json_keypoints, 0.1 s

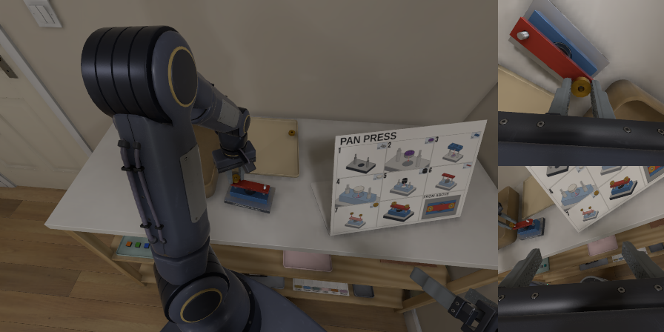R 306 -149 255, 52 56 -64, 42 -82 -38, 110. L 351 350 92, 0 0 -100, -88 48 0, 26. Base. Head 38 51. Camera 31 47 686, 50 39 -78, 62 -79 0
{"right": {"points": [243.0, -217.0, 332.3, 278.3, -95.8, 280.4, 332.8, -202.8, 230.5]}, "left": {"points": [351.7, 349.9, 211.7, 331.4, 361.2, 91.8, 371.4, 339.2, 91.7]}, "base": [0.0, 0.0, 0.000], "head": [0.665, 0.887]}

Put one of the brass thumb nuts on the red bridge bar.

{"right": {"points": [243.0, -216.8, 332.3, 278.3, -95.7, 280.4, 332.8, -202.7, 230.6]}, "left": {"points": [351.2, 349.4, 210.3, 340.3, 366.5, 90.4, 361.8, 333.0, 90.2]}, "head": [0.662, 0.887]}
